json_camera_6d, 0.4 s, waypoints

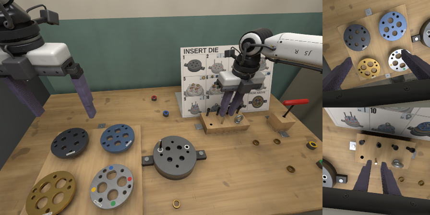R 248 18 572, 0 73 68, 99 -8 8, 24. L -247 10 388, 0 73 69, 100 3 -2, 128. Base. Camera 501, 0 -73 -68
{"right": {"position": [0.248, 0.018, 0.572], "rotation": [-0.118, -0.679, 0.725, 0.993, -0.082, 0.085], "gripper": 0.024}, "left": {"position": [-0.247, 0.010, 0.388], "rotation": [0.035, -0.686, 0.727, 0.999, 0.027, -0.023], "gripper": 0.128}, "base": [0.000, 0.000, 0.000]}

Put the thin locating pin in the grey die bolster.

{"right": {"position": [0.247, 0.035, 0.589], "rotation": [-0.112, -0.679, 0.726, 0.994, -0.077, 0.081], "gripper": 0.024}, "left": {"position": [-0.247, 0.010, 0.388], "rotation": [0.035, -0.686, 0.727, 0.999, 0.027, -0.023], "gripper": 0.128}, "base": [0.000, 0.000, 0.000]}
